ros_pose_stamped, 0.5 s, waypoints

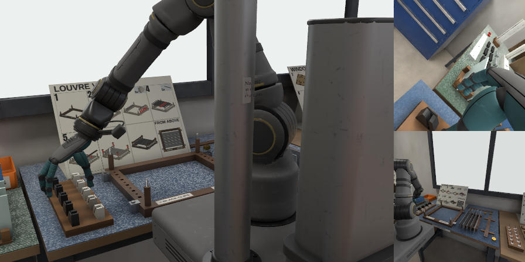R 324 309 101, 0 0 -100, 0 100 0, 73, tips 13 -4 104, 18 82 105, 3 83 105. Base. Camera -446 440 421, 83 -49 -26, -51 -86 -1
pose: {position: {x: 0.3238, y: 0.3087, z: 0.1013}, orientation: {x: -0.002, y: 1.000, z: 0.000, w: 0.000}}
gripper: {position: 0.0734}
thumb: {thumb_x: 0.0128, thumb_y: -0.0039, thumb_z: 0.1043}
index: {index_x: 0.0177, index_y: 0.0815, index_z: 0.1054}
middle: {middle_x: 0.0035, middle_y: 0.0827, middle_z: 0.1053}
base: {forward: 0.0000, left: 0.0000, turn_left: 0.000}

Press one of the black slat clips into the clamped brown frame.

pose: {position: {x: 0.3235, y: 0.3081, z: 0.0680}, orientation: {x: -0.001, y: 1.000, z: 0.000, w: 0.000}}
gripper: {position: 0.0291}
thumb: {thumb_x: 0.0128, thumb_y: 0.0197, thumb_z: 0.1046}
index: {index_x: 0.0177, index_y: 0.0588, index_z: 0.1055}
middle: {middle_x: 0.0035, middle_y: 0.0593, middle_z: 0.1053}
base: {forward: 0.0001, left: 0.0003, turn_left: 0.000}
